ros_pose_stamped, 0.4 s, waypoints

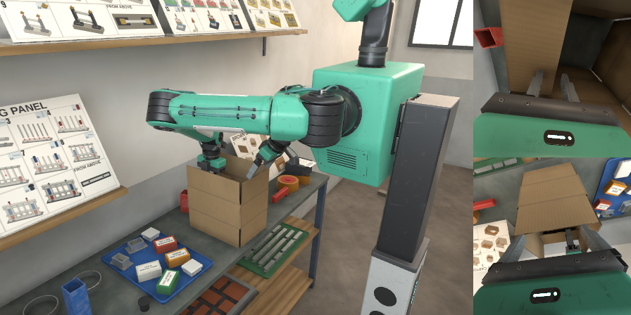R 381 50 1100, 50 2 -87, -3 100 0, 109. L 569 105 999, 0 1 -100, -100 -2 0, 35. Base. Camera -259 976 1619, 58 -72 -39, -78 -63 1
right_pose: {position: {x: 0.3809, y: 0.0502, z: 1.1003}, orientation: {x: -0.012, y: 0.966, z: 0.005, w: 0.259}}
right_gripper: {position: 0.1091}
left_pose: {position: {x: 0.5692, y: 0.1055, z: 0.9986}, orientation: {x: -0.713, y: 0.701, z: 0.001, w: 0.003}}
left_gripper: {position: 0.0352}
base: {forward: 0.0000, left: 0.0000, turn_left: 0.000}

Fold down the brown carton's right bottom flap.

right_pose: {position: {x: 0.3790, y: 0.0629, z: 1.0649}, orientation: {x: -0.011, y: 0.964, z: 0.004, w: 0.267}}
left_pose: {position: {x: 0.5688, y: 0.1063, z: 0.9968}, orientation: {x: -0.713, y: 0.701, z: 0.003, w: 0.003}}
left_gripper: {position: 0.0349}
base: {forward: 0.0000, left: 0.0001, turn_left: 0.000}
